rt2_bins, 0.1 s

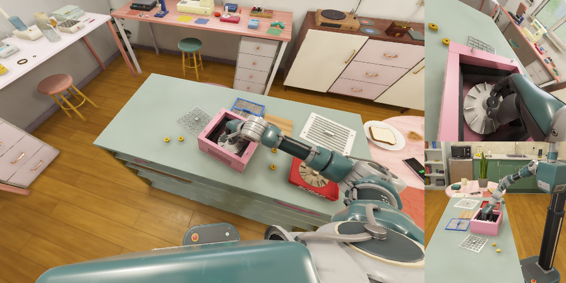R 506 -131 64, 1 1 -100, 96 27 1, 25, tips 15 24 124, 24 64 125, 6 64 126, -10 40 66, -21 39 60. Base. Head -5 58. Camera 122 -10 666, 53 -4 -85, -9 -100 0

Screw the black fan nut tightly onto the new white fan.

0 128 128 128 128 128 128 197 128 130 127 128 130 127 128 128 128 128 128 128 128 128 128 128 128 128 128 128
